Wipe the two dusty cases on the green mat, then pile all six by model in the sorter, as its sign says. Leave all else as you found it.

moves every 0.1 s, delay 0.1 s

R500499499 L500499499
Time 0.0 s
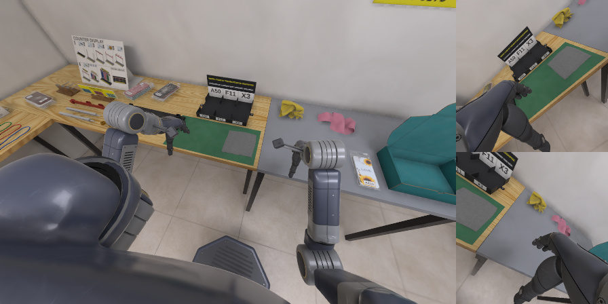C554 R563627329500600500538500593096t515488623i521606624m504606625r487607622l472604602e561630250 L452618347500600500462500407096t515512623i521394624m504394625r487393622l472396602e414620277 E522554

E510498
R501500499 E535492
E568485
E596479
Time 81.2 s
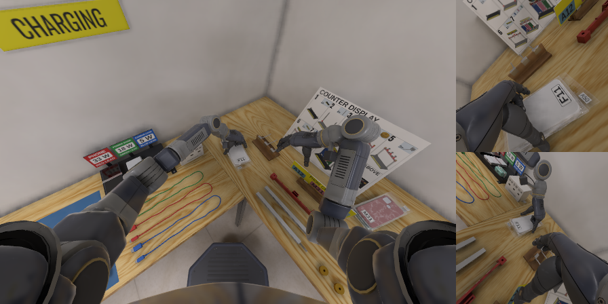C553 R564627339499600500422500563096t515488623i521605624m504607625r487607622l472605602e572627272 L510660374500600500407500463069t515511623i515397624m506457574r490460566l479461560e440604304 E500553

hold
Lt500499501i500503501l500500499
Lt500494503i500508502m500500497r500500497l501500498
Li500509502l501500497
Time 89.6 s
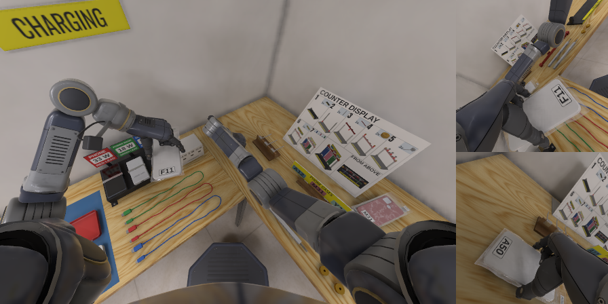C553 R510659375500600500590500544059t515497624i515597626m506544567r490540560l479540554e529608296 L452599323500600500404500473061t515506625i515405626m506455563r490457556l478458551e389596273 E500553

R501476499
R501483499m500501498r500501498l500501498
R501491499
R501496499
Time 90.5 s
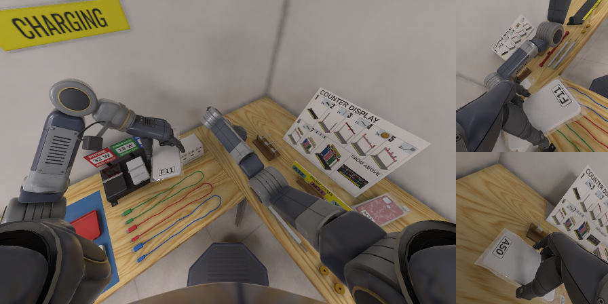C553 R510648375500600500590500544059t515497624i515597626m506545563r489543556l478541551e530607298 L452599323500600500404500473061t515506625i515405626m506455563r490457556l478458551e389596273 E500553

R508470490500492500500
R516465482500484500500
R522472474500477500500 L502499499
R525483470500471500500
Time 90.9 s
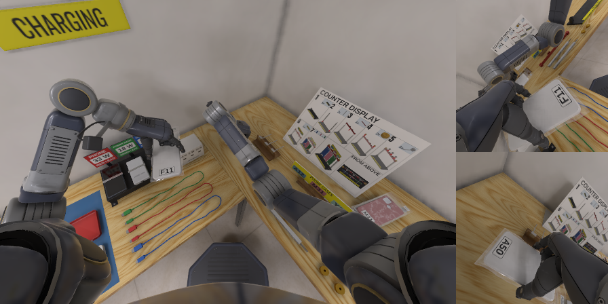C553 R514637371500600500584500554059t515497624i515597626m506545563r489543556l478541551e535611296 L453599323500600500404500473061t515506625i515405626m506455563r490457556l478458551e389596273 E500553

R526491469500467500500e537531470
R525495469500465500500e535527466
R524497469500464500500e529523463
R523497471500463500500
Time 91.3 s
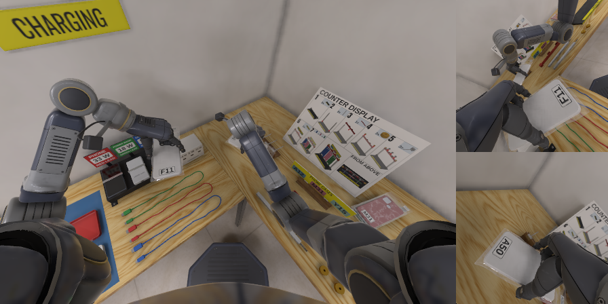C553 R524632358500600500550500587059t515497624i515597626m506545563r489543556l478541551e549625283 L452599323500600500404500473061t515506625i515405626m506455563r490457556l478458551e389596274 E500553

R523497472500463500500
R522497473500463500500
R522497474500463500500
R522497474500463499500
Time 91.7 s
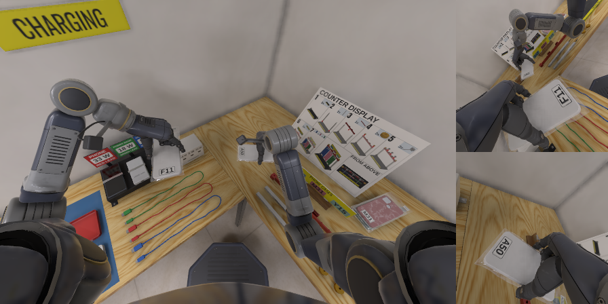C553 R534631346500600500497500600059t515497624i515597626m506545563r489543556l478541551e558632267 L452599323500600500404500473061t515506625i515405626m506455563r490457556l478458551e389596274 E500553

R522498474500464499500
R522498473499463500500
R522498472499463500500
R523498472500463500500
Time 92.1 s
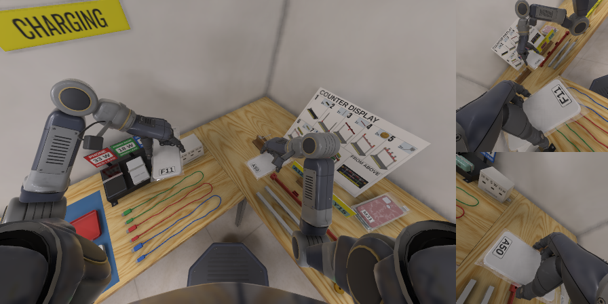C553 R543630335500600500445500584059t515497624i515597626m506545563r489543556l478541551e561633261 L452599323500600500404500473061t515506625i515405626m506455563r490457556l478458551e389596274 E500553

R521498474500467500500
R518497478499473500500t501508501e524495504
R516497481499477499500e540492498
R518499480499477499500e550488491
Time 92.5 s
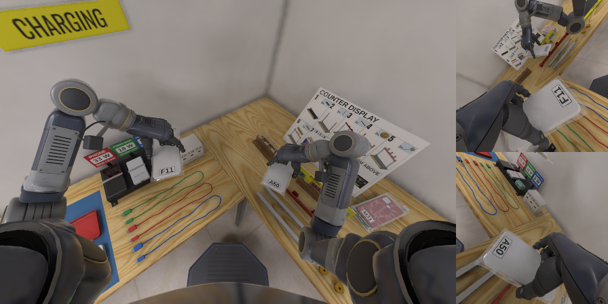C553 R552629325500600501412499548059t515497624i515597626m506545563r489543556l478541551e567632262 L452599323500600500404500473061t515506625i515405626m506455563r490457556l478458551e389596274 E500553

R522499474499475500500e555482484
R525498470499474500500e556477479
R522498472499479500500e545478480
R517499479499486500500e530483485
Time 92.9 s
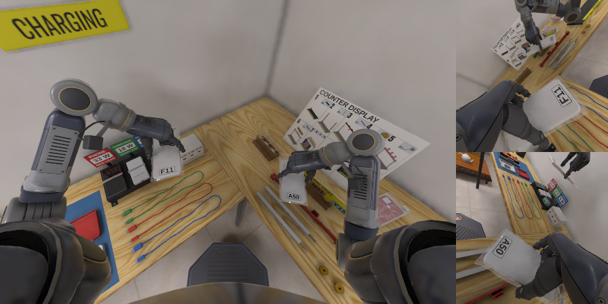C553 R560628314501600501401500513059t515497624i515597626m506545563r489543556l478541551e590625256 L452599323500600500404500473061t515506625i515405626m506455563r490457556l478458551e389596274 E500553

R510499488499493500500e516490492
hold
hold
R500499500500500500500
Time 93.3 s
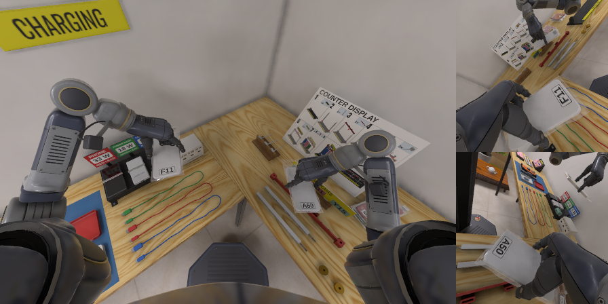C553 R565628308500600500400500500059t515497624i515597626m506545563r489543556l478541551e598620251 L452599323500600500404500473061t515506625i515405626m506455563r490457556l478458551e389596274 E500553

hold
R500500499 B498496494
B493489483
B487481469
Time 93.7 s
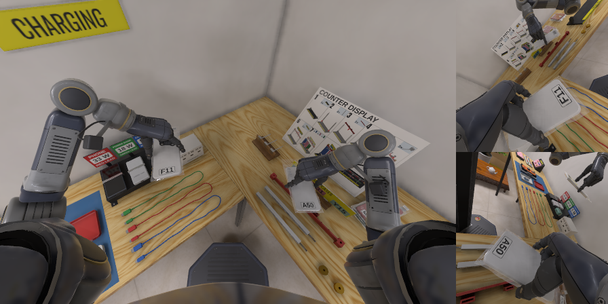C553 R565628308501600500400501500059t515497624i515597626m506545563r489543556l478541551e598620251 L452599323500600500404500473061t515506625i515405626m506455563r490457556l478458551e389596273 E500553

B481473457
B476466446
B472461438
B469458431
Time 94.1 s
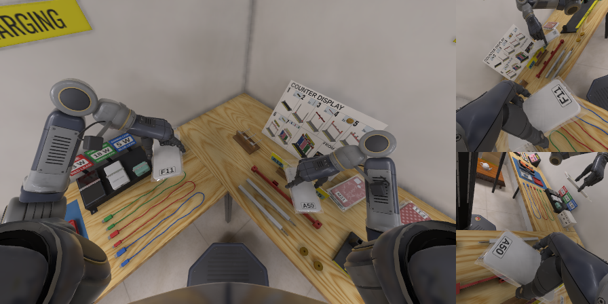C553 R566628308501600500400501500059t515497624i515597626m506545563r489543556l478541551e598620250 L453599322500600500404500473061t515506625i515405626m506455563r490457555l478458551e390596273 E500553

B467456427
B466456425
B466456426
B468457429
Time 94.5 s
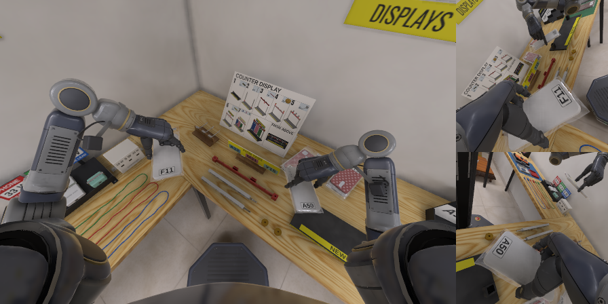C553 R565628308500600500400500500059t515497624i515597626m506545563r489543556l478541551e597620251 L452599323500600500404500473061t515506625i515405626m506455563r490457555l478458551e388596273 E500553

B471461435
B475466443
B479471453
B485478464
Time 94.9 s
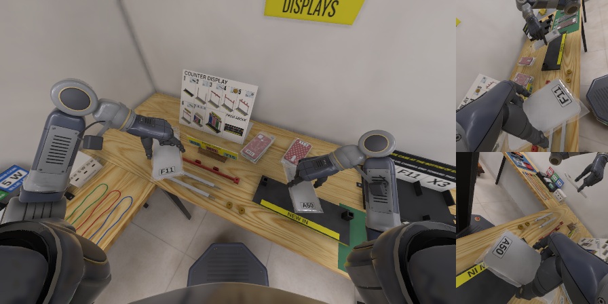C553 R564628309500600500400500500059t515497624i515597626m506545563r489543556l478541551e596620251 L452599323499600500404499473061t515506625i515405626m506455563r490457555l478458551e387596274 E500553

B490486477
B496494489
B501494492
B504487483
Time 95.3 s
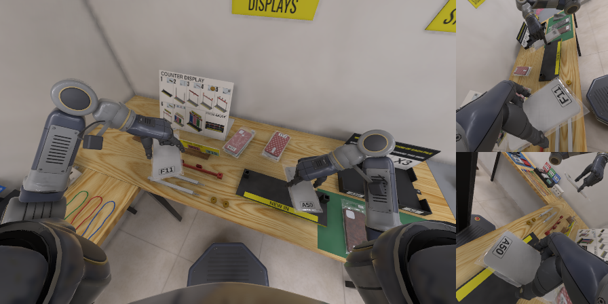C553 R564628309500600500400500500059t515497624i515597626m506545563r489543556l478541551e596620252 L452599323499600500404499473061t515506625i515405626m506455563r490457555l478458551e387596274 E500553

B506475469
R506501499500500501500 B508465456
B510456446
B510449437
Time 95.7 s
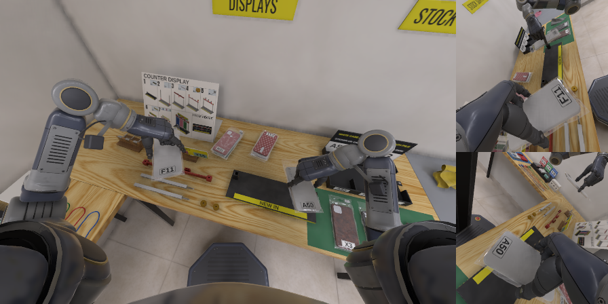C553 R566628309501600500400501499059t515497624i515597626m506545563r489543556l478541551e600620251 L453599323501600500404500473061t515506625i515405626m506455563r490457555l478458551e391596274 E500553

B511444430
B511442426
Rt499508501i500492501 B511441426
B511442427
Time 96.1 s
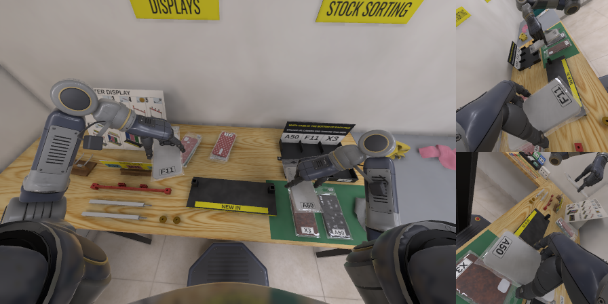C553 R565628308500600500400500500059t515497624i515597626m506545563r489543556l478541551e598620251 L452599323500600500404500473061t515506625i515405626m506455563r490457555l478458551e389596273 E500553

R501499498 B511445431
B510450437
B509457446
B508466456
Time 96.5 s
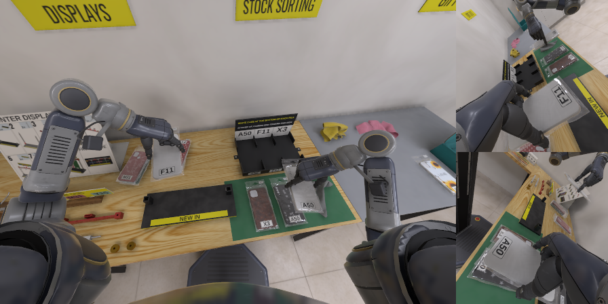C553 R564628308500600500400500499059t515497624i515597626m506545563r489543556l478541551e597620251 L452599323499600499404499473061t515506625i515405626m506455563r490457555l478458551e388596273 E500553

B506476468
B503486482
hold
hold
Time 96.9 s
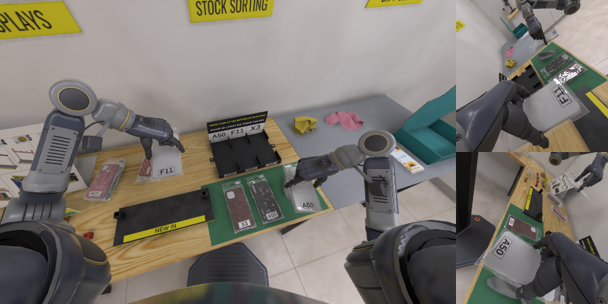C553 R564628308500600500400500500059t515497624i515597626m506545563r489543556l478541551e596620251 L452599323499600500404499473061t515506625i515405626m506455563r490457555l478458551e387596273 E500553

hold
hold
hold
hold
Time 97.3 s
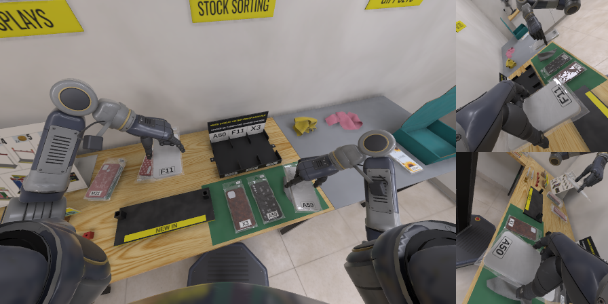C553 R565628309500600500400500499059t515497624i515597626m506545563r489543556l478541551e598620252 L453599323500600500404500473061t515506625i515405626m506455563r490457555l478458551e389596274 E500553

hold
hold
hold
L506503503
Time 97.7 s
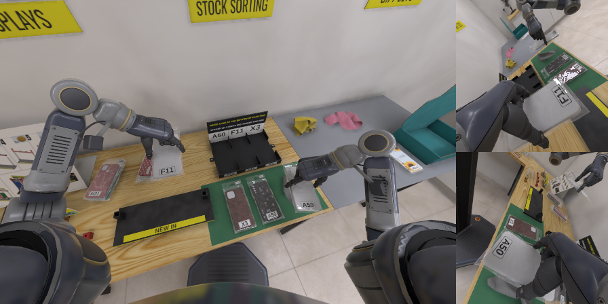C553 R565628309500600500400500499059t515497624i515597626m506545563r489543556l478541551e598620251 L452599323500600500404500473061t515506625i515405626m506455563r490457555l478458551e389596274 E500553

L515508508
L526515513
L535520518
L541524522
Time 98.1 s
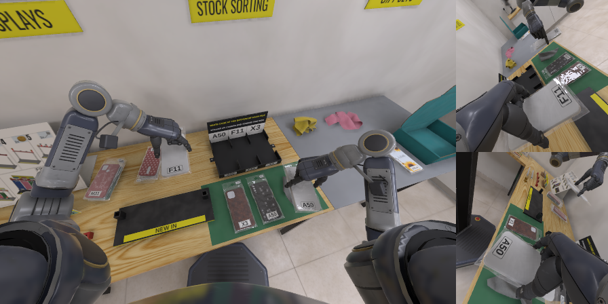C553 R565628309500600500400500499059t515497624i515597626m506545563r489543556l478541551e598620251 L459603327500600499404500473061t515506625i515405626m506455563r490457555l478458551e392597278 E500553

L543525523e521503524
L544526524t499493501i501508501e523502524
L544526524e526503524
L545526524e528503524
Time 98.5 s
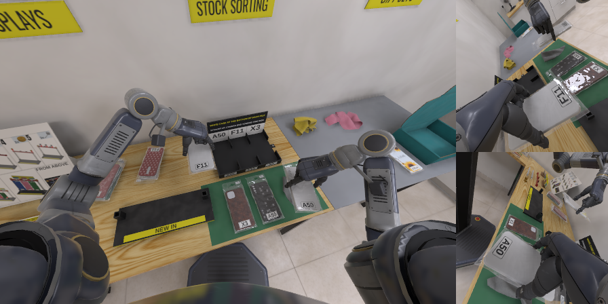C553 R565628309500600500400500499059t515497624i515597626m506545563r489543556l478541551e597620251 L477614337499600499404499474061t514506625i515405626m506455563r490457555l478458551e401599288 E500553

L545526524e530502523
L544526524e532501521
Rt501508501 L544525524t501492502i500507501e534500520
L544525525e536499519
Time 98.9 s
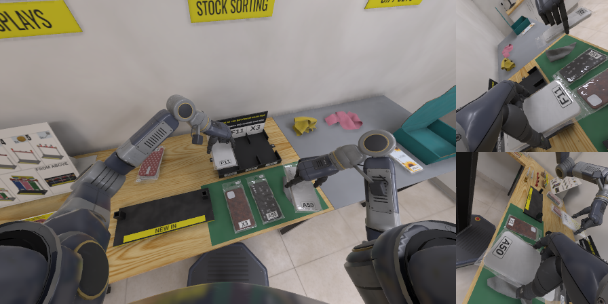C553 R565628309500600500400500499059t515497624i515597626m506545563r489543556l478541551e597620251 L496626348499600499404499474061t514506624i516406626m506455563r490457555l478458551e414599298 E500553

L543526525e538497518
L541527526e540496516
L537528526502499499500e541496513
L524529524
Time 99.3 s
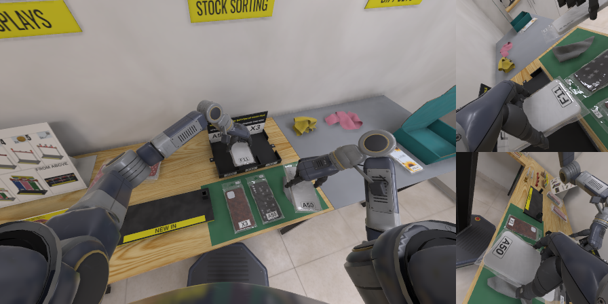C553 R565628308500600500400500500059t515497624i515597626m506545563r489543556l478541551e597620251 L515637359499600499404499474061t514506625i516405626m506455563r490457555l478458551e431598307 E500553

L510528520
L501527513
L498525506
L497523502
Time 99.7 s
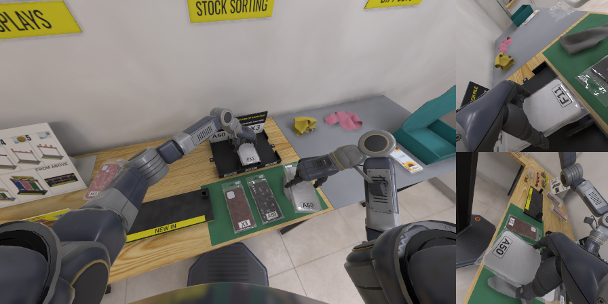C553 R565628308500600500400500500059t515497624i515597626m506545563r489543556l478541551e597620251 L522650368500600500404500473061t514506625i516405626m506455563r490457555l478458551e442598308 E500553

L498521500
L499517500t501493502i499507501
L499512499500500500500t501494501i499505500
L499505499t500498500i500502500
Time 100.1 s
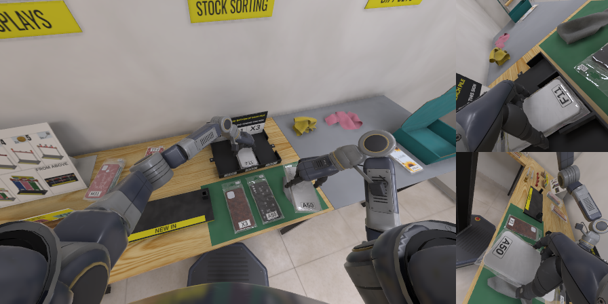C553 R565628308500600500400500499059t515497624i515597626m506545563r489543556l478541551e597620251 L522660369500600500404500473061t515506625i515405626m506455563r490457555l478458551e445601306 E500553

Lt499500500i501499500
Lt499502500i501498501
Li501498501
hold
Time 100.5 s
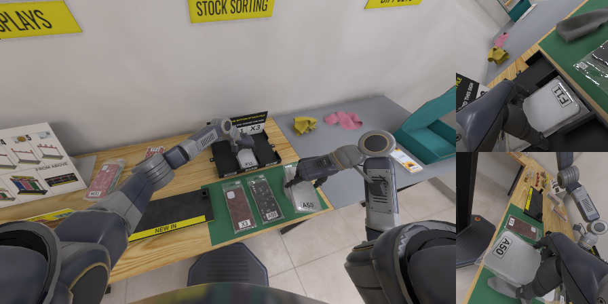C553 R565628308500600500400500499059t515497624i515597626m506545563r489543556l478541551e597620251 L522662369500600500404500473063t514507624i515403626m506455563r490457555l478458551e445602306 E500553

hold
hold
Lt500498500
Li500498499
hold
